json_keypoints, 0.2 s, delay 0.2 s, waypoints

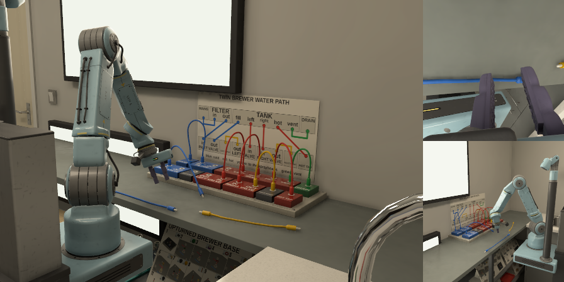R 391 77 70, 7 -40 -92, 49 -79 38, 27. Base. Camera -575 -856 474, 79 58 -19, 59 -81 2
{"arm": {"points": [383.0, 124.0, 179.7, 379.4, 95.3, 60.9, 402.6, 57.9, 78.7]}, "base": [0.0, 0.0, 0.000]}

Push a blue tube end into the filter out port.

{"arm": {"points": [438.2, 58.2, 168.8, 438.0, 26.5, 50.6, 466.7, -6.6, 69.0]}, "base": [0.0, 0.1, 0.000]}
